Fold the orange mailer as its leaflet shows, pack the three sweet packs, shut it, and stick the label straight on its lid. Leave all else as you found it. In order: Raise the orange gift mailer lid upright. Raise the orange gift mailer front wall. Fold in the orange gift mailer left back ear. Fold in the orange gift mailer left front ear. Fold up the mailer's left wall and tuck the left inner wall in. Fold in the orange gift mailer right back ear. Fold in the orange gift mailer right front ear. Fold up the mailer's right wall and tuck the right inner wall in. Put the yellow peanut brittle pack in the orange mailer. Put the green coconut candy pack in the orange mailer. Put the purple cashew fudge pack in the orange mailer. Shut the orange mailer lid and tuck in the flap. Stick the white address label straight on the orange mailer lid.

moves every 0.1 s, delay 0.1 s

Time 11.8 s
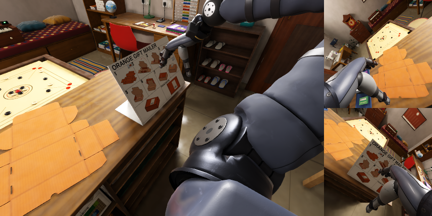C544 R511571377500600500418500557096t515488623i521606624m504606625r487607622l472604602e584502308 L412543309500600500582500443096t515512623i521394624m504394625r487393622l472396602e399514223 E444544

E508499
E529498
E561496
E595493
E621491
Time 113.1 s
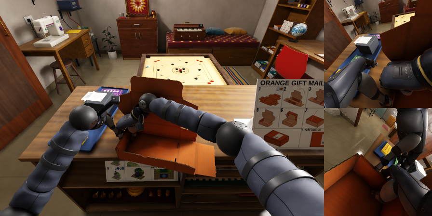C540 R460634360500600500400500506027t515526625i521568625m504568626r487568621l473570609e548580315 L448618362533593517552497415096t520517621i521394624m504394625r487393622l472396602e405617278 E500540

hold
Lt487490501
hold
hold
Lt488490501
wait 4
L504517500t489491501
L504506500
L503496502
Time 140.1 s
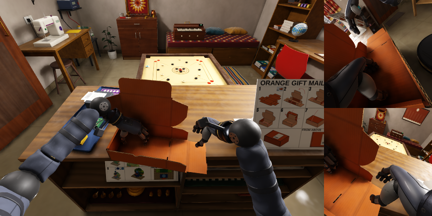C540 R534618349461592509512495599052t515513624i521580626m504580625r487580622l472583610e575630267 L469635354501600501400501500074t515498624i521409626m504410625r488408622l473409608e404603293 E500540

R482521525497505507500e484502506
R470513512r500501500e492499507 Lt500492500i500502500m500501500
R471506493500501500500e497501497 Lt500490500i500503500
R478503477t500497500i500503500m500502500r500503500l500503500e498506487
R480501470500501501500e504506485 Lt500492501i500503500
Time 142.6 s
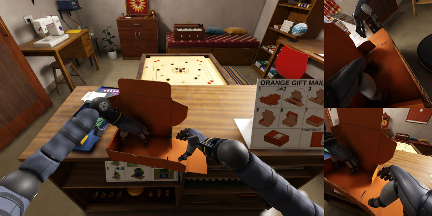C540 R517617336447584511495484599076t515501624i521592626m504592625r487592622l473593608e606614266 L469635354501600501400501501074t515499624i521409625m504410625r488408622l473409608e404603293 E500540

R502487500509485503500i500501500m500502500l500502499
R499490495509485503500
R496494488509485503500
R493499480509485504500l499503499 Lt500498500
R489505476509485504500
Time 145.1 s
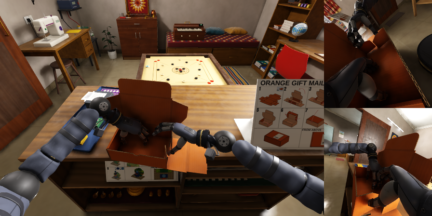C540 R506618339428569502445442560081t515499625i521595626m504595625r487596622l473595607e613603272 L469635354501600501400501501074t515499624i521409625m504410625r488408622l473409608e404603293 E500540

R539498479499509508500t500495500i500504500m500504500r500504500l499505498
R535500476500510507500t500494500i500506500m500506500r500506499l499506497e522497447
R531503475502511506500t500496500i500504500m500502500r500502499l499504498e516497447
R525510478505512504500t500495499i500506499m500507500r500507500l499507496
R519520481506513502500t500496499l499506497
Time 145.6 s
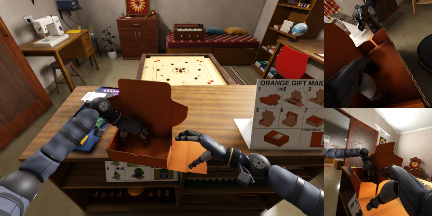C540 R523618327422561517464435567095t515492624i521603625m504601625r487601621l473598606e622603243 L469635354501600501400501501074t515499624i521409625m504410625r488408622l473409608e404603293 E500540

R514527489506513501500l499506497
R508529497504510501500
R502522502502506500500
R500511503
hold
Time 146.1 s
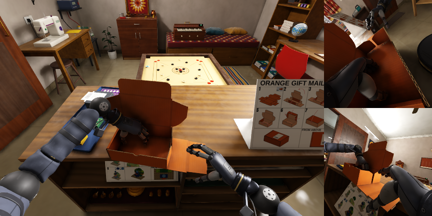C540 R529630324426557536476429566096t515488623i521604625m504607625r487607622l472604602e611615224 L469635354501600501400501501074t515499624i521409625m504410625r488408622l473409608e404603293 E500540

hold
R500501503 L498513500499500500500
R501500510 L497507500499500495500
R503501517500499500500 L496502500499499491500
R503501519500497500500 L497502500499499492500t500499501i500501500
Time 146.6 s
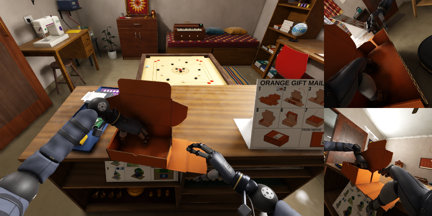C540 R530630327426558535476429566096t515488623i521604625m504607625r487607622l472604602e611616227 L469634354507600501400507500074t515498624i521408625m504409626r488408622l473409608e403604291 E500540

R504500518500495500500
R504499514500496500500 Lt500499501
R502500508
hold
Lt501498500
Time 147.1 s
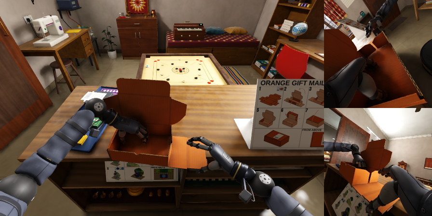C540 R531630332424557531473429565096t515487623i521604625m504607625r487607622l472604602e610616233 L469634354509600501400509500074t514498625i521409625m504409626r488408622l473409608e403604290 E500540

L500500501500500500500
hold
hold
hold
Lt500501500
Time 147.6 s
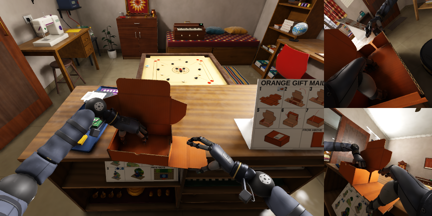C540 R531630332424558531473429565096t515487623i521604625m504607625r487607622l472604602e611616233 L469634354509600501400509501073t515497624i521409625m504409626r488408622l473409608e403604290 E500540

R500500501500499500500 L499501499
R502500504500497500500 L499503499499500499500
R504499508500496500500 L499504499
R505499513500495501500 L500505499500499499500
R504500514499495501500 L500507500500499501500
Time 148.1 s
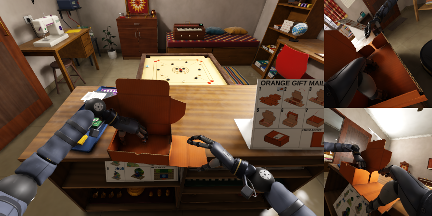C540 R533629336422557526469429563096t516487623i521604625m504607625r487607622l472604602e610617237 L469634354509600501400509500074t514498624i521409625m504409626r488408622l473409608e403604290 E500540

R502500509500497500500 L500512500499500506500
R501501501500499500500 L501516500499500508500
R504501491500501502500 L500515499499500505500t501500500
R508502486500502505500 Lt501499500
R513504490499503510500
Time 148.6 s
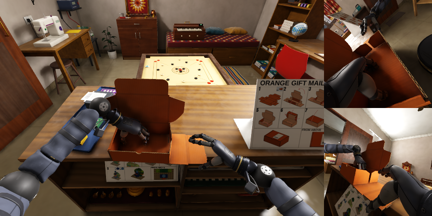C540 R535629334420554526471428563096t515488623i521604625m504607625r487607622l472604602e608619235 L469635354501600501400501500075t515499624i521409625m504409625r488408622l473409608e404603292 E500540

R519506496499504514500 L498513499t501498501
R521506498499504515500e479514483
R521506498500504515500 Lt501497501
R520505498500504514500e476514488
R516505499499504512500e477512491 L498513499499500500500
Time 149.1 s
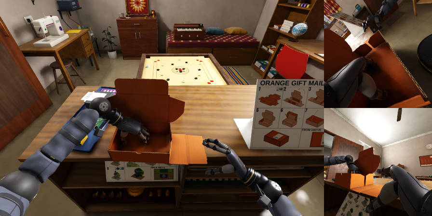C540 R547631331410529533499423564096t515488623i521604625m504607625r487607622l472604602e596626226 L469635354501600501400501500074t515499624i521409625m504409625r488408622l473409608e404603293 E500540

R508503500e487507495 Lt502497500
Re496502499 Lt502496500
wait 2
R499501502500500500500
Lt502495501m501499502
Re492504500
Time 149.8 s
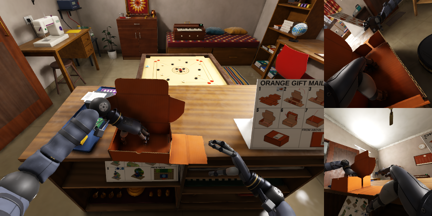C540 R548631331409526534502424565096t515488623i521604625m504607625r487607622l472604602e592628224 L469635354501600501400501500074t515499624i521409625m504409625r488408622l473409608e404603292 E500540

Re479510500
Re471513500 Lt502495501
Re468513502
Re466512504 Lt502495501
Re465511507 Lm500500501
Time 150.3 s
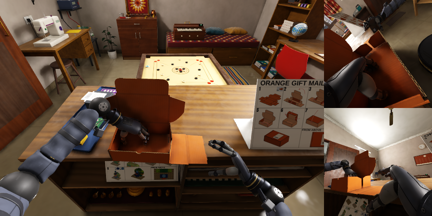C540 R548631331409526534502424565096t515488623i521604625m504607625r487607622l472604602e577634225 L469635354501600502400501500074t515498625i521409625m504409626r488408622l473409608e404603292 E500540

Re470508507 Lt502494500
hold
hold
hold
Lm499500501
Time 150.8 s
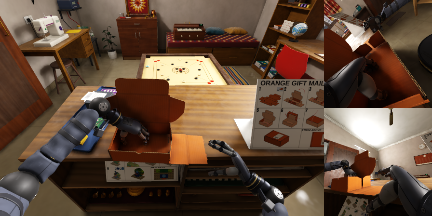C540 R548631331409526534502424565096t515488623i521604625m504607625r487607622l472604602e570636227 L469635354501600502400501500074t515498624i521409625m504409625r488408622l473409608e404603292 E500540

hold
R497501507
R492501517e505500511 Lt502494501
R488501523500501500500e510499515
R488502524e507500515
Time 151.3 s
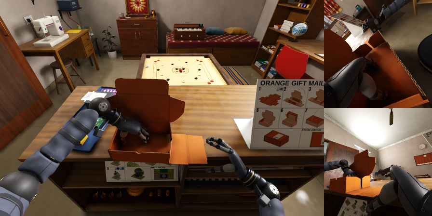C540 R544631338410526534503424564096t515488623i521604625m504607625r487607622l472604602e572636231 L469635354501600501400501500074t515498624i521409625m504409625r488408622l473409608e404603292 E500540

R491500519499501500500e502501513
R494496513e501500509 Lt502493501m500500501
R497492509498500500500
R498487508496498501500 Lm500501501
R498485509492496502500
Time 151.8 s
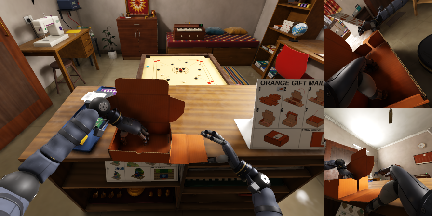C540 R542627344409526531502427568096t515487623i521604625m504607625r487607622l472604602e574636236 L469635354501600502400501500074t515498625i521409625m504409625r488408622l473409608e404603292 E500540

R496486513487494502500 Lt503493500
R493489518484493501500
R491493524483493500500t501501500
R490496528483493499500
R490498529483494498500
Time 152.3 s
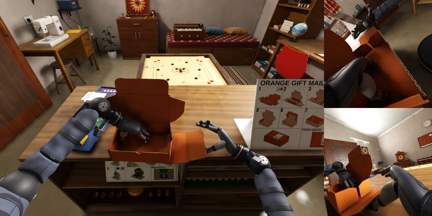C540 R538622353406531512494448585096t515487623i521604625m504607625r487607622l472604602e587631250 L469635354501600502400501500074t515498624i521409625m504409625r488408622l473409608e404603292 E500540

R489500525482497497500 Lm500501501
R486502518482501496500
R485504511483504495500 Lt503492501
R485506506484506494500t501502501
R485507503484508494500t501503501
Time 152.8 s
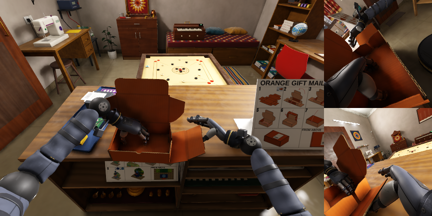C540 R531624360409541502493478597096t514487622i521604625m504607625r487607622l472604602e595623260 L469635354501600502400501500074t515498624i521409625m504409625r488408622l473409608e404603292 E500540

R484506501484508494500t502503501
R483505495485509494500
R482503486486511493500t503502501 Lt503491501
R480501479487512492500t503502500 Lm500502501
R479498478489511492500t504501500 Lt502491501
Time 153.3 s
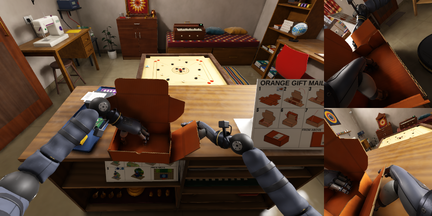C540 R521626354416554507512506599096t514492624i521604625m504607625r487607622l472604602e598622260 L469635354501600501400501500074t515498624i521409625m504409625r488408622l473409608e404603292 E500540

R477496482490509493500
R476493490492506494500t504500500
R482494497495503495500
R491498500
Rt503499500
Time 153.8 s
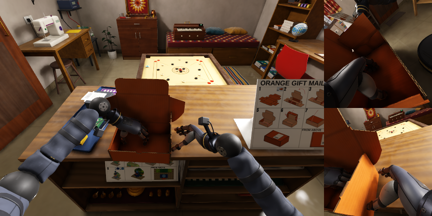C540 R514623349422562508520513597096t515493624i521604625m504607625r487607622l472604602e591625263 L469635354501600501400501500074t515498625i521409625m504409625r488408622l473409608e404603292 E500540

hold
hold
Rt504499500
Lt502490500
hold
Lm499502501
hold
L499513499
Lt503490501m500503501
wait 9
Rt504498499 Lm500504501
Lt503489500
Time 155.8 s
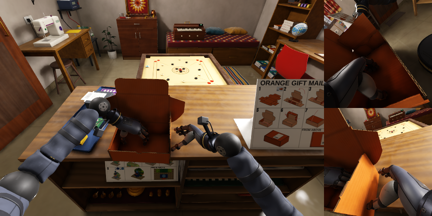C540 R513623349422562507520513597096t516493623i521604625m504607625r487607622l472604602e590625263 L469635354501600501400501500074t515498624i521409625m504409625r488408622l473409608e404603292 E500540

hold
Rt506499500
Lm499504502
Rt505499500 Lt502492501
Rt503500500
Rt502500500 Lt501494501
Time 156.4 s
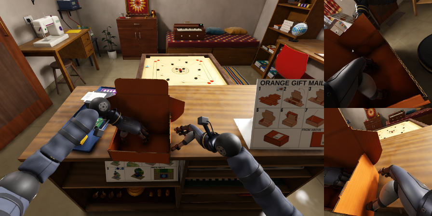C540 R514623349422562507519513597096t517492623i521604625m504607625r487607622l472604602e590625263 L469635354501600501400501500069t516494624i521409625m504410626r488408622l473409608e404603292 E500540

Lt501496501
Lt501498500m500502500
Lt501499500
Lt501500500
R498500502 Lt501501500m500501500
R497491502495501504500 Lt501502500
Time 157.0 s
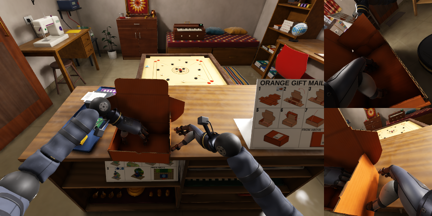C540 R513623349422562507520514597096t516492623i521604625m504607625r487607622l472604602e590625263 L469635354501600501400501500068t516493625i521409625m504410625r488408622l473409608e404603293 E500540

R495480503490504507500 Lt500502500
R492478502488508506500 Lt500503501m500500501
R490482500489512503500 Lt500503501
R489488499494516499500 Lt500504500m500499501
R488495498500517496500 Lt500505500m500498501
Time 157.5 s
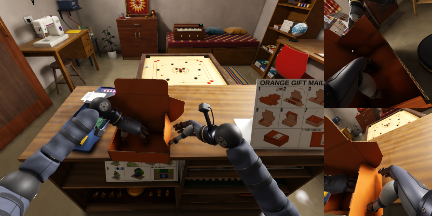C540 R511614349418556509530531590096t516492623i521604625m504607625r487607622l472604602e583625270 L469635354500600501400500500068t516493625i521409625m504411625r488408622l473409608e404603293 E500540

R488501498505516494500t503500500 Lt500506499
R490507498508515493500 Lt500506499m501497500
R494514498508512492500 Lt500507499
R498518499506510491500 Lt500509499i500498500m501495500r500499500l500497499
R502516500502513490500 L496508499t499512500m500493501r500498500
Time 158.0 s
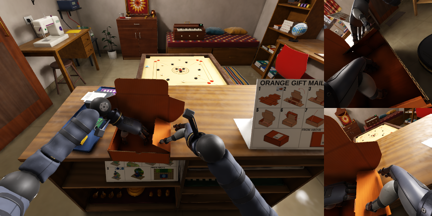C540 R507616348430562535555516582096t520490623i521604625m504607625r487607622l472604602e575630266 L469635354500600501400500500068t516493624i521409625m504411625r488408622l473408608e404603293 E500540

R504511501498516491500t497502500e482503503 L496502499t499511500i500499500m500495501r500499500l500498499
R505507500496517492500e483500510 L498488500t500507499i500497500m501493501r500497500l500497499
R505505499496517492500t496502501e487495517 L501472500t500499500i500498500m501494501
R505503499496516492500e487494518 L502459500t500497500m500499500
R504503500497514493500t496503501e484496513 L503456499t500495501i500501500m499503500r500501500l500501500
